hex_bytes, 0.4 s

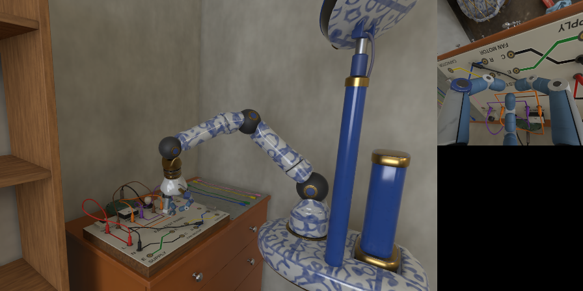R -138 406 868, 5 97 22, -99 8 -12, 18, tips 0 -17 132, 15 9 133, -15 9 132. Base. Camera 1439, 1 18 98, 100 -4 0

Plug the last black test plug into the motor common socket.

6BF6C8927AAB8E05A0DF1800800800800800800800800800800800800
